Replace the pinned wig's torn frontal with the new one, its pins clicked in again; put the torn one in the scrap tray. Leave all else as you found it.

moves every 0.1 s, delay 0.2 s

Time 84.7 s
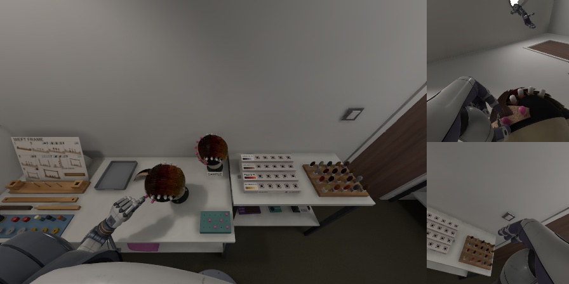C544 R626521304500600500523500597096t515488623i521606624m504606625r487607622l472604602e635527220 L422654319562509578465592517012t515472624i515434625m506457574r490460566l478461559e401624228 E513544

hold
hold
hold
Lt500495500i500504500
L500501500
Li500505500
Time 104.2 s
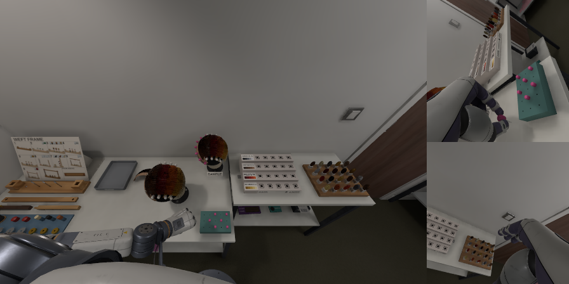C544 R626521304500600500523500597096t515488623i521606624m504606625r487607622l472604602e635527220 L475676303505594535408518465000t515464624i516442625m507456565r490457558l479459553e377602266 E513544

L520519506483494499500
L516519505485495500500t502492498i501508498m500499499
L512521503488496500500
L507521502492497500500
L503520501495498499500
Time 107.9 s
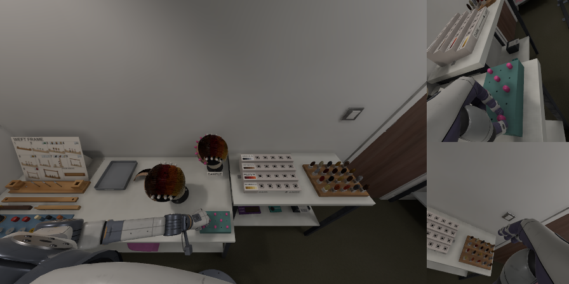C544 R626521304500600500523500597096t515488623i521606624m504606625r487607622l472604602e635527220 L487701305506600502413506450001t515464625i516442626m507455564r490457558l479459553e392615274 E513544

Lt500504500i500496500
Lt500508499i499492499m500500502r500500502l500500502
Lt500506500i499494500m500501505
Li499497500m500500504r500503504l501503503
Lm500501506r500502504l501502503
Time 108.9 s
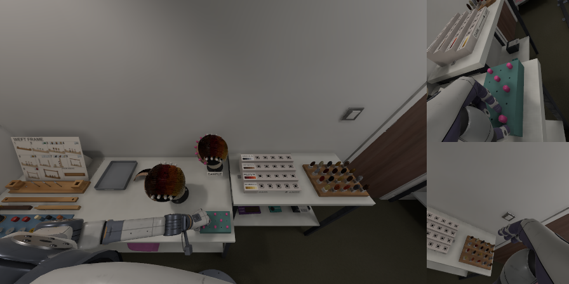C544 R626521304500600500523500597096t515488623i521606624m504606625r487607622l472604602e635527220 L487701305506600502413506450012t515473625i515434626m507457573r490459564l479461558e392615274 E513544

L501479502m500500501r500501501l500500501e493490507
L503470507e493487513
L507463514r500500501e495486518
L510459522e498486523
L514456528e502486527
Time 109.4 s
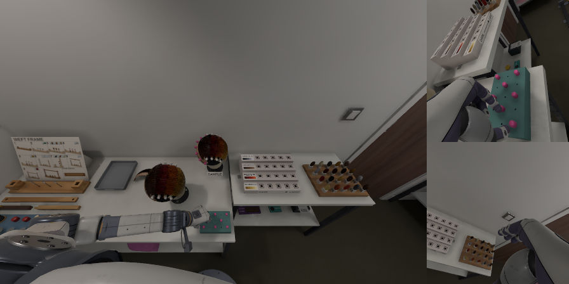C544 R626521304500600500523500597096t515488623i521606624m504606625r487607622l472604602e635527220 L488690308506600502413506450012t515473625i515434626m506457574r490460566l478461560e389611279 E513544

L516454530e506486529
L519452531e509486530
L519453530
L520453528501500500500
L521453527502501499500
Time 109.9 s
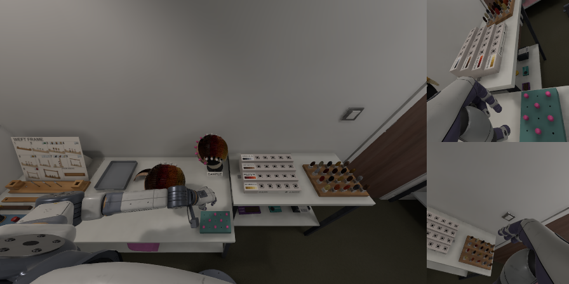C544 R626521304500600500523500597096t515488623i521606624m504606625r487607622l472604602e635527220 L496668322506600502413506450012t515473625i515434626m506457574r490460566l478461560e392604292 E513544

L522452525503503497500
L522451523504505495500
L521450521505506494500
L521450518506506494500
L522450516507507493500
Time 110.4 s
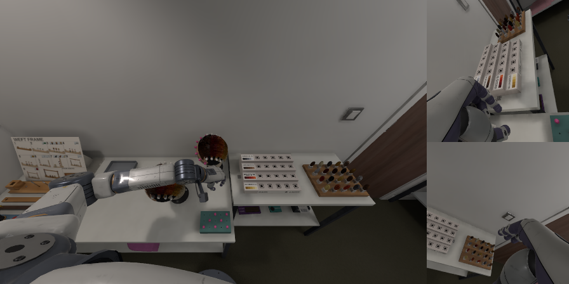C544 R626521304500600500523500597096t515488623i521606624m504606625r487607622l472604602e635527220 L506644334511599507411513456012t515473625i515434626m506457574r490460566l478461560e398598303 E513544

L523450514507507492500e510484518
L523449513508508492500
L523449509508508491500
L524448507508509491500
L523448504509509490500
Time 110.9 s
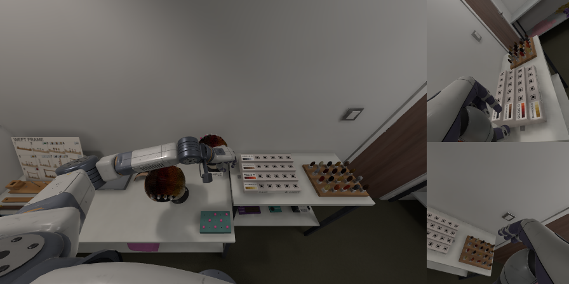C544 R626521304500600500523500597096t515488623i521606624m504606625r487607622l472604602e635527220 L518620341525595517409529469012t515473625i515434626m506457574r490460566l478461560e403591312 E513544

L523448502509510490500
L522451499509510490500
L520453498509509490500
L518457496509509491500
L515462494508508492500
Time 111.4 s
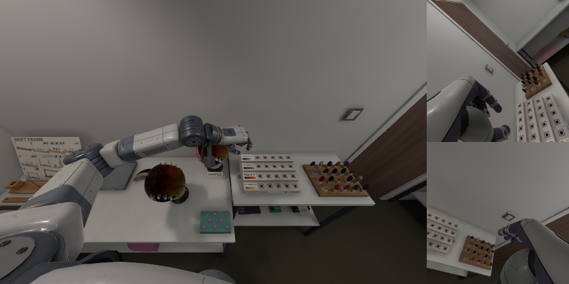C544 R626521304500600500523500597096t515488623i521606624m504606625r487607622l472604602e635527220 L529595342543587525412547489012t515473625i515434626m506457574r490460566l478461560e408586318 E513544

L512468495506507493500
L509474495505505494500
L506482497503503496500
L502491498502502498500
hold
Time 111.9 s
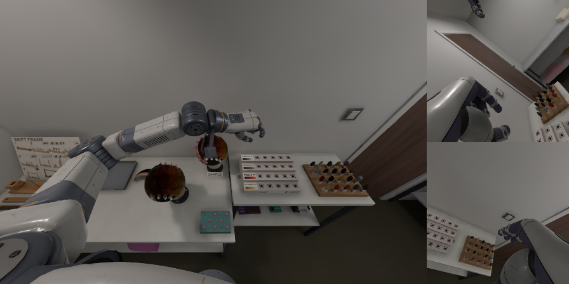C544 R626521304500600500523500597096t515488623i521606624m504606625r487607622l472604602e635527220 L535579339555579529417556504012t515473625i515434626m506457574r490460566l478461560e411582321 E513544

hold
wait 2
Lt500507501i500490500m500499505r500500501
Lt499527501i499473498m499487524r499498514l501500505
Lt499547494i501453491m497454540r496476541l499493530
Lt501553482i502449482m498423529r495436545l494459545
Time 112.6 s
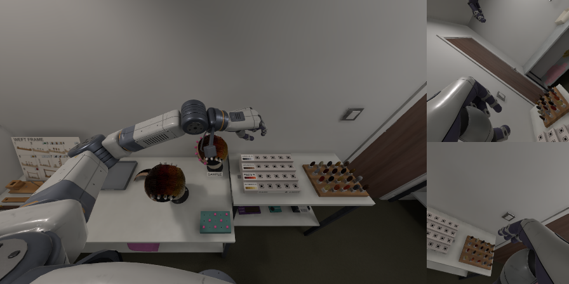C544 R626521304500600500523500597096t515488623i521606624m504606625r487607622l472604602e635527220 L535579339555578529418557505019t514476625i515429626m506456578r490460567l479461560e411582321 E513544

Lt501538481i505467486m499426508r496413521l489422524
Li504483490r500433497l491423494
Li504493495r503468489l497457482
Lt500502497r502491495l501487489
Lr501497498l501494494
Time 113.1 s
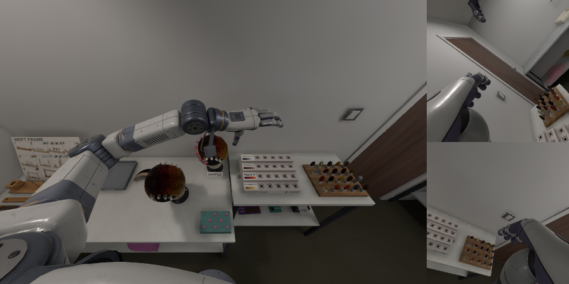C544 R626521304500600500523500597096t515488623i521606624m504606625r487607622l472604602e635527220 L535579339555578529418557505096t515535608i519373609m504371609r486374607l469384593e411582321 E513544

Rt517509502i501507497m500503500r500501500 Ll500496495
Rt548539497i502520490m500516497r499508497l499502499
Rt559569479i504529482m500529491r498521491l496506496
Rt538588459i505531476m500537482r497526486l492512490
Rt499579455m501529481r496526482l491514487
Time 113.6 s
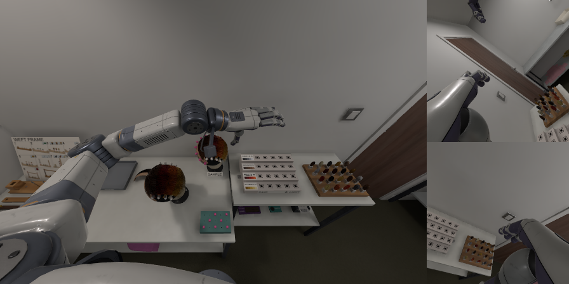C544 R626521304500600500523500597093t549509624i522617619m504617624r487612620l471605602e635527220 L535579339555578529418557505096t515536606i521370607m504370608r488369604l470376585e411582321 E513544

Rt481549471m501515489r497516486l492513487
Rt483521489i500503496m500506494r498506495l496506494
Rt494502501i497491509m500494505r500499501l498503497
Rt494489508i491461525m499459520r501477515l500493505
Rt488474512i491430526m500411507r504427513l505459516
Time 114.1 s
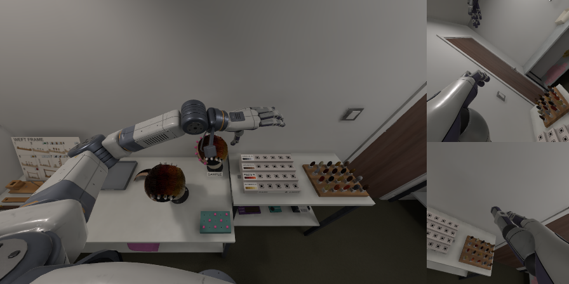C544 R626521304500600500523500597031t561600577i526640601m504651605r483641601l461619590e635527220 L535579339555578529418557505096t515536606i521370607m504370608r488369604l470376585e411582321 E513544

Rt476462507i495422514m502406469r507406478l513427496
Rt467456495i499449502m502438450r506429451l515430465
Rt476469494i500478497r504472453l504462455
Rt485482494i500495499l504492472
Rt495496497i500498499r500500493l504500493
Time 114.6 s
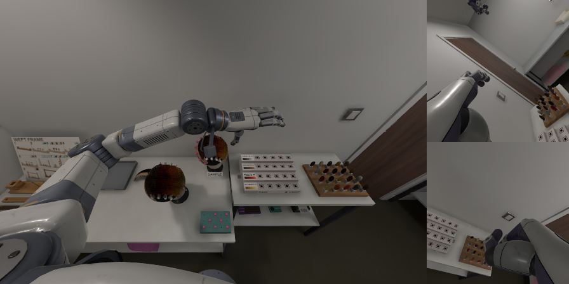C544 R626521304500600500523500597000t531556585i517555627m506545582r490541579l473540578e635527220 L535579339555578529418557505096t515536606i521370607m504370608r488369604l470376585e411582321 E513544

Rt497497498i501494498m500500499l502501497
Ri500496499 B499504499
B497511498
B495519497
B493527497
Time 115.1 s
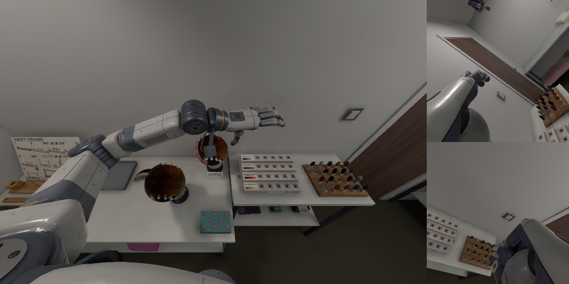C544 R626521304500600500523500597000t521544581i517547624m506544575r490540566l478539560e634527220 L535579339555578529418556505096t515536606i521370607m504370608r488369604l470376585e410582321 E513544

B492534496
B490541494
B488547493
B486554492
B485558491
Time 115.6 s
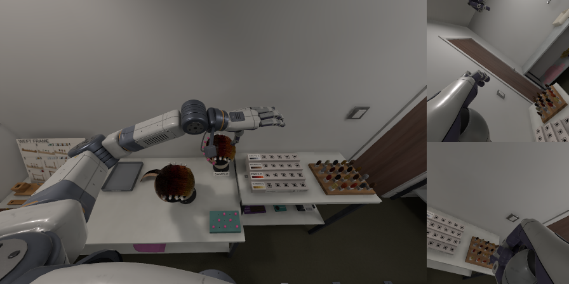C544 R626521304500600500523500597000t521544581i517548625m506544575r490540566l478539559e632527219 L535579339555578529418556505096t515536606i521370607m504370608r488369604l470376585e409582321 E513544

B484561491
L498500500 B482564491
B481566490
B480569489
B480569490
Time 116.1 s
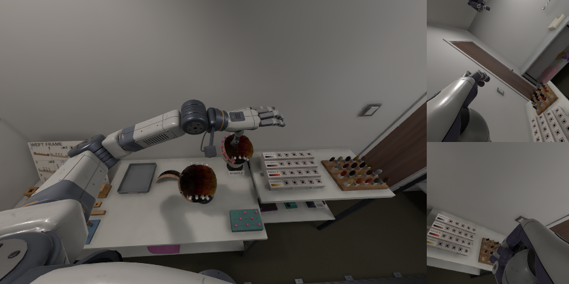C544 R626521304500600500523500597000t521544581i517548625m506544575r490540566l478539559e631527219 L535579339555578529418557505096t515536606i521370607m504370608r488369604l470376585e408582321 E513544

B479569490
B479566490
B479565490
B479562491
B480558491
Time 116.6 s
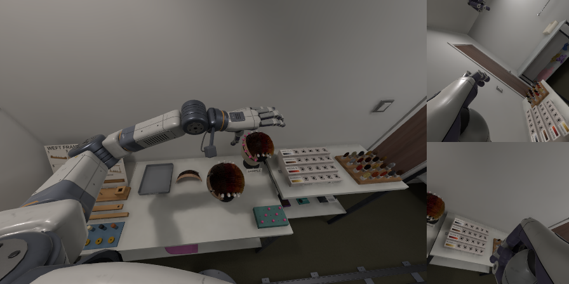C544 R626521304500600500523500597000t521544581i517548625m506544575r490540566l478539559e632527219 L535579339555578529418557505096t515536606i521370607m504370608r488369604l470376585e409582321 E513544

B481554492
B483547493
B485542494
B487535495
B490528496
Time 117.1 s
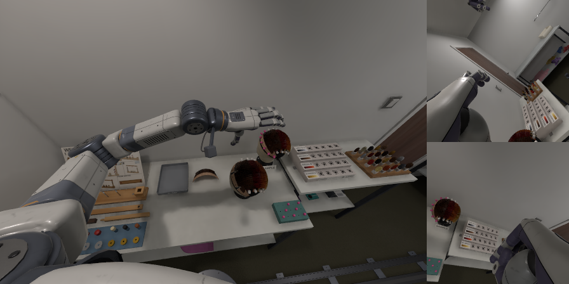C544 R626521304500600500523500597000t521544581i517548625m506544575r490540566l478539559e634527220 L536579339556578529418557505096t515536606i521370607m504370608r488369604l470376585e410582321 E513544

B492521496
B495513497
B498506499
hold
hold
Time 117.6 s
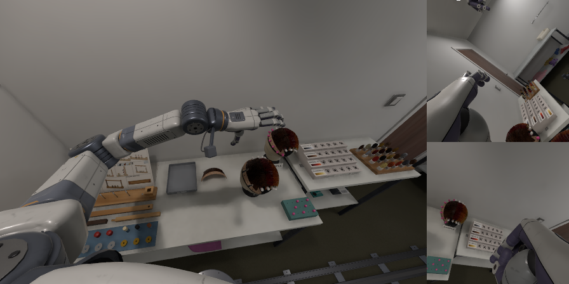C544 R626521304500600500523500597000t521544581i517548625m506544575r490540566l478539559e636527220 L536579339556578529418557505096t515536606i521370607m504370608r488369604l470376585e412582321 E513544

hold
hold
hold
hold
hold
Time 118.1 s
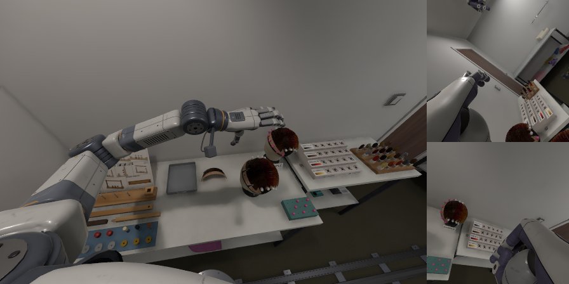C544 R626521304500600500523500597000t521544581i517548625m506544575r490540566l478539559e635527220 L535579339555578529418557505096t515536606i521370607m504370608r488369604l470376585e411582321 E513544

hold
hold
R500503500 L500503500
R499507500e500507500 L499507500e500507500
R499513500e500514500 L499513500e500514500
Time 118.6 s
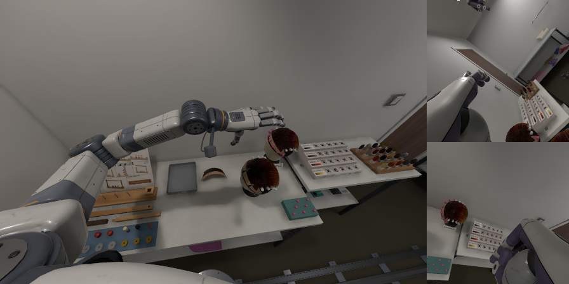C544 R626521304500600500523500597000t521544581i517548625m506544575r490540566l478539559e635527220 L535579339555578529418557505096t515536606i521370607m504370608r488369604l470376585e411582321 E513544

R500519500e500520500 L500519500e500520501
R501524501e500523500 L501524500e500523500
R501529500e501527499 L501529500e500527499
R500528500e501527499 L500528500e500526499
R500525500e500525500 L500525500e500525500
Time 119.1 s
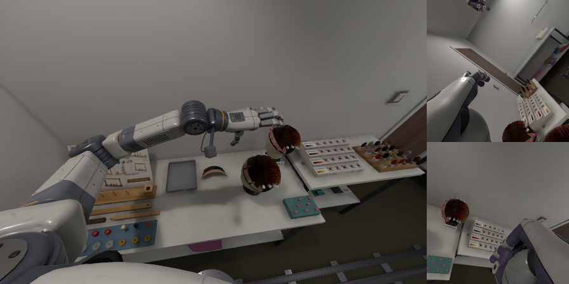C544 R626522304500600500523500597000t521544581i517548625m506544575r490540566l478539559e635529220 L535580339555578529418557505096t515536606i521370607m504370608r488369604l470376585e411583321 E513544

R499524500e500524500 L500525500e500524500
R499524500e500524500 L500525500e500524500
R500525500e500525500 L500525500e500524500
R501525500e500525500 L500524500e500525500
R501524500e500524500 L500524500e500525500
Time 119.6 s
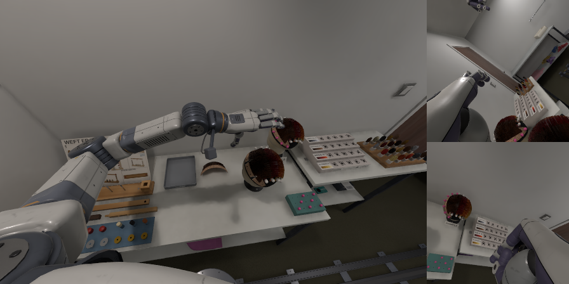C544 R626523304500600500523500597000t521544581i517548625m506544575r490540566l478539559e636529220 L535581339555578529418557505096t515536606i521370607m504370608r488369604l470376585e411584321 E513544

R500524500e500523500 L500524500e500524500
R499523500e500523500 L500524500e500524500
R499523500e500523500 L500523500e500523500
R500522500e500523500 L500522500e500523500
R500523500e500523500 L500523500e500523500
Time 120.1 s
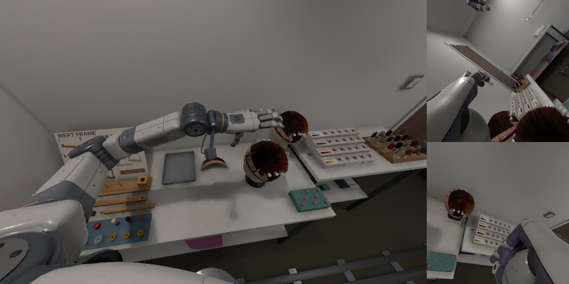C544 R626523304500600500523500597000t521544581i517548625m506544575r490540566l478539559e636528219 L535581339555578529418557505096t515536606i521370607m504370608r488369604l470376585e411583321 E513544

R500522500e500523500 L500522500e500522500
R500523500e500523500 L500523500e500522500
R500522500e500522500 L500522500e500522500
R500520500e499521500 L500520500e500521501
R500516500e498519502 L500516500e501520502
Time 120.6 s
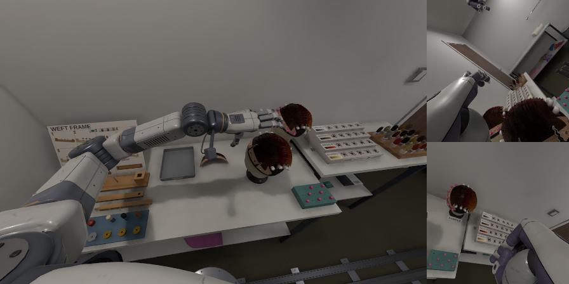C544 R626523304500600500523500597000t521544581i517548625m506544575r490540566l478539559e636529219 L535581339555578529418557505096t515536606i521370607m504370608r488369604l470376585e411584321 E513544

R500511500e499513502 L500511500e501514502
hold
hold
hold
hold
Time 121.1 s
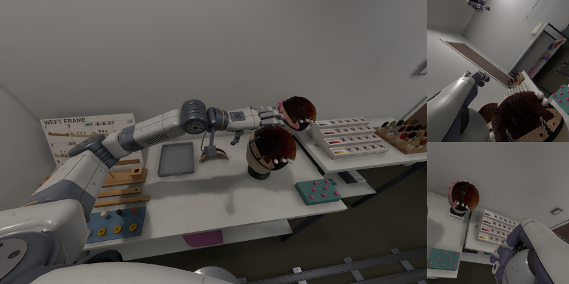C544 R626521304500600500523500597000t521544581i517548625m506544575r490540566l478539559e635527220 L535579339555578529418557505096t515536606i521370607m504370608r488369604l470376585e411581321 E513544

hold
L501501501t500499501i500502501m500501501r500501501l500501501
L505505502t500492508i500512510m500512510r500512510l502511511
L509510503501499500500t500488510r500512510l502511511
L514515505i500512509m500512509r500513509l501506505
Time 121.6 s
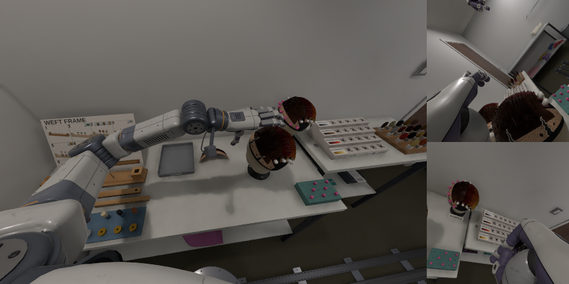C544 R626521304500600500523500597000t521544581i517548625m506544575r490540566l478539559e635527220 L536579339555578529418557505096t515536607i521371608m504370609r488370605l470378587e412582321 E513544

L517517506502498500500t500492505r500506504l500501501
L518519507t500500501i500502501m500501500r500503502
L516518507t500501499i500502501m500501500r500501501
L513515506t500503498i500501501m500501501
L510513505t500499500
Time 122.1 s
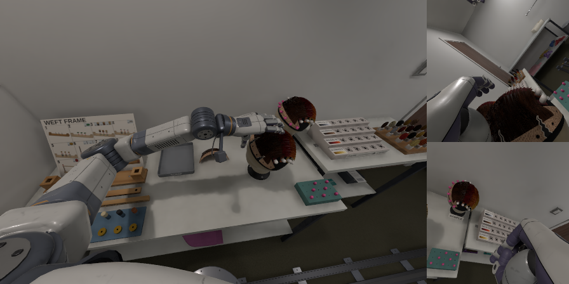C544 R626521304500600500523500597000t521544581i517548625m506544575r490540566l478539559e635527220 L543586342555578532418556504096t515524617i521384618m504383619r488384616l472388597e419587322 E513544

L508511503t500496502i500499500m501500500
L506509503t500494502i500503501m500502500
L504505502t500499500i500501500m500501500
Lt501500500m499500500
Li500498499m500499500
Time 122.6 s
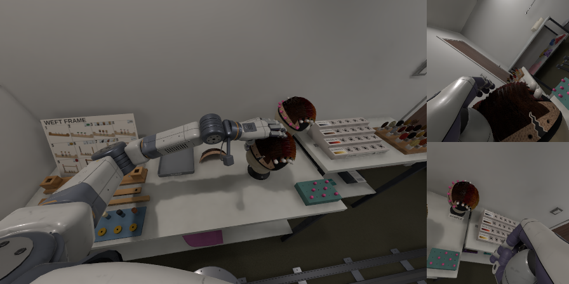C544 R626521304500600500523500597000t521544581i517548625m506544575r490540566l478539559e635527220 L547592344555578532418556504096t515520618i521387619m504385620r488384616l472388597e422590322 E513544

Lt502500500i500499500
Lt499500500
Lt499496503i500504503m500505503r500505503l500504503
L500499499500499500500i500505503
Li500506503m500505503r500505503l500505504
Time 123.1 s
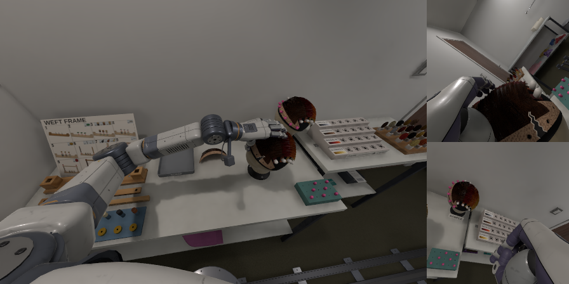C544 R626521304500600500523500597000t521544581i517548625m506544575r490540566l478539559e635527220 L547592344555578532418556504096t515520618i521386620m504386621r488385617l472388597e422590322 E513544

Lt500494503i500506503m500505503r500505503l500507505
Li500504502m500505502r500505502
Lt500497501i500501501m500501500r500505501l500503502
Lt501493501i500503500m500501499
Li500504501
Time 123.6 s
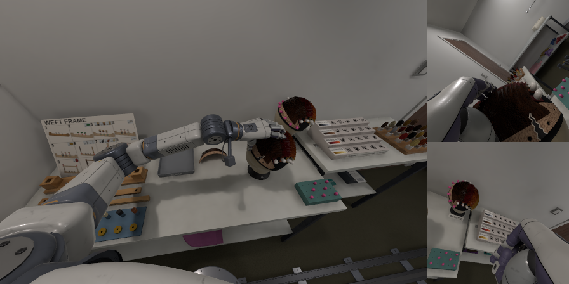C544 R626521304500600500523500597000t521544581i517548625m506544575r490540566l478539559e635527220 L547592344555577532418557504096t515517621i521390623m504391624r488394621l472397603e423590322 E513544

Lt500491502i500507502m500504501r500502501l500502501
Lr500503501
Lt500494503
Lt500494502
hold
hold
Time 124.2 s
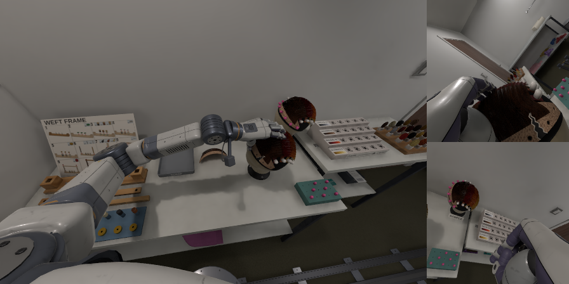C544 R626521304500600500523500597000t521544581i517548625m506544575r490540566l478539559e635527220 L547592344554577532418557504096t515517621i521392623m504392624r488395621l472399604e423590322 E513544

L500501501
hold
L500500500500500499500
hold
L500500500
L500500500500501499500
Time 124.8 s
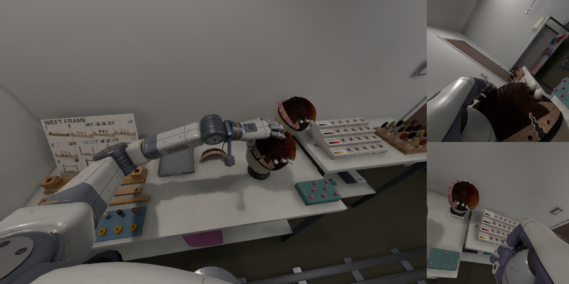C544 R626521304500600500523500597000t521544581i517548625m506544575r490540566l478539559e635527220 L547591344555577532418557504096t515515622i521391623m504392624r488394621l472399604e422590322 E513544

L500499500
hold
L499499500t498494501i500505502m500501500r500503501
L499499500
L499498499
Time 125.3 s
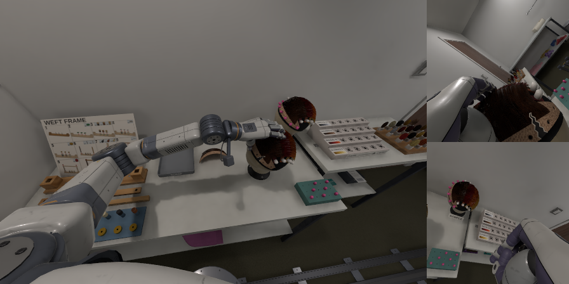C544 R626521304500600500523500597000t521544581i517548625m506544575r490540566l478539559e635527220 L547591344556577532418557504096t516515622i521391622m504393624r488394621l472399604e422590322 E513544

L499498499
L499498499
L499498499
L499498499
L499497499
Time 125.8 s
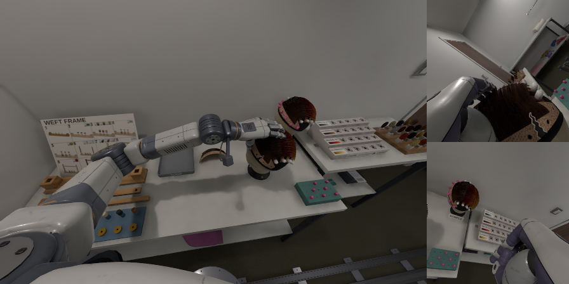C544 R626521304500600500523500597000t521544581i517548625m506544575r490540566l478539559e635527220 L546591344556577532418558504096t515514622i521390622m504393624r488393621l472399604e421590322 E513544

L499497499
L498497499
L498497499
L497496498
L497495498
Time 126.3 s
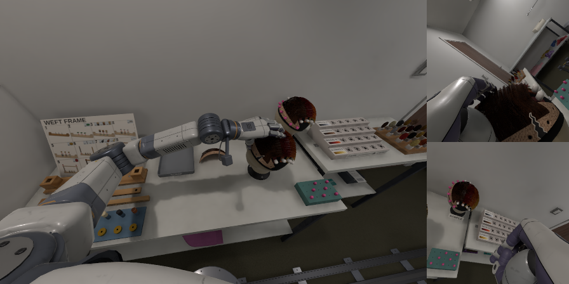C544 R626521304500600500523500597000t521544581i517548625m506544575r490540566l478539559e635527220 L546589343556577532418558504096t515514622i521390622m504393624r488394621l472399604e421589322 E513544

L496494498
hold
hold
hold
L495494498
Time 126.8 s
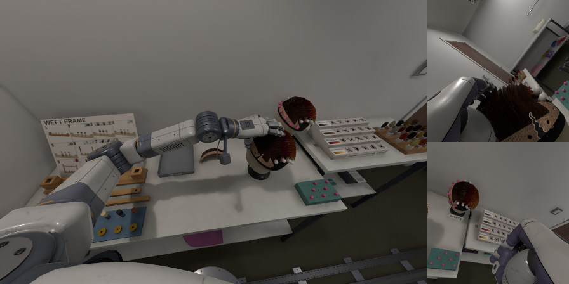C544 R626521304500600500523500597000t521544581i517548625m506544575r490540566l478539559e635527220 L544587342556577532418558504096t515514622i521390622m504393624r488394621l472399604e420588322 E513544

L488488496
L476487495498497503500
L467493497495495507500
L458503501492493511500
L454511506491492512500
L452518511491491513500
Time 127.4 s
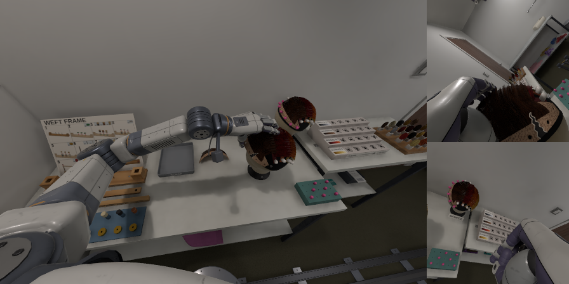C544 R626521304500600500523500597000t521544581i517548625m506544575r490540566l478539559e635527220 L534584341550581531415553499096t515514622i521390622m504393624r488394621l472399604e410583320 E513544

R499501501 L453522513491492513500
R495504505501497500500 L455523515491492512500
R489510511502494500500 L455525517491492512500
R481516518503491500500 L456525519491492512500
R475522524504490501500 L457526520492493511500
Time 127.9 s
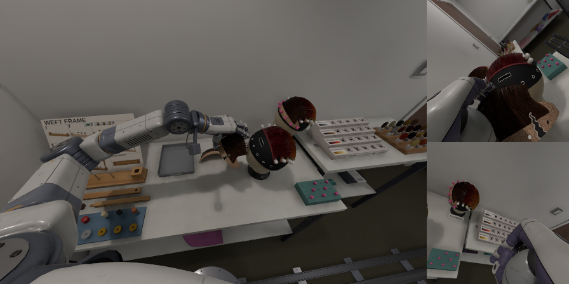C544 R625522305500600501521499598000t521544581i517548625m506544575r490540566l478539559e636528220 L511594346528593523408533480096t515514622i521390622m504393624r488394621l472399604e396578314 E513544

R468527529504489501500 L458526521492493511500
R463529531504489500500 L459526522492492511500
R459530531505489499500e499499511 L459526523492492511500e491492494
R458530530505489500500 L460526524492493511500
R456531530506489500500 L460526525492493511500
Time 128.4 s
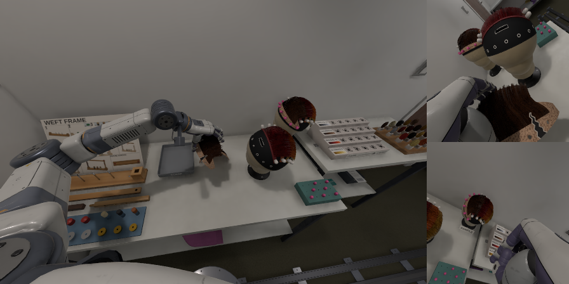C544 R611534318499600506504494600000t521544581i517548625m506544575r490540566l478539559e636529225 L489606356508599512407512464096t515514622i521390622m504393624r488394621l472399604e389575309 E513544

R455530529506489500500 L461527526492493511500
R454530529506490500500 L462528527493492511500
R453529528506490500500e495494523 L463528528492492511500
R453529526507491500500e494493524 L463529528492493512500
R453527524508492500500 L464529529492493512500
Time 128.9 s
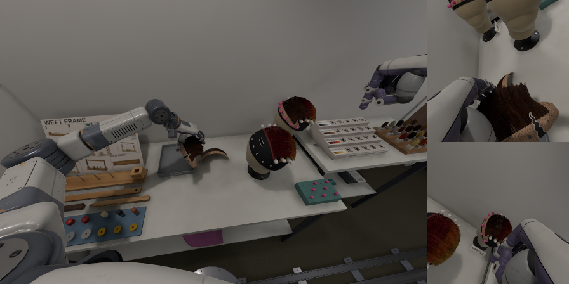C544 R589548332498599515486485598000t521544581i517548625m506544575r490540566l478539559e634528235 L470620368489599499412490453096t515514622i521390622m504393624r488394621l472399604e389574309 E513544

R455526522507493501500 L467528528493493511500
R459524520507493501500 L471527526493493510500
R464521517507494501500 L476526522494494509500
R469517513506495501500e492499520 L482524518495495508500
R475514510505497501500 L488522512497496506500
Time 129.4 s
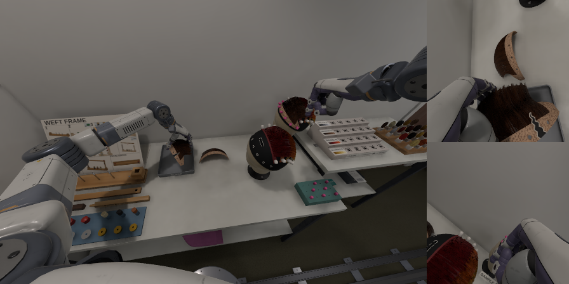C544 R568561344495597526474474593000t521544581i517548625m506544575r490540566l478539559e631527248 L453634381473595483422468446096t515514622i521390622m504393624r488394621l472399604e397577314 E513544

R480510507504498501500 L493518507498497504500
R488506504 L497511503
R496502502501499500500 L499504501500500501500
R500500500
hold
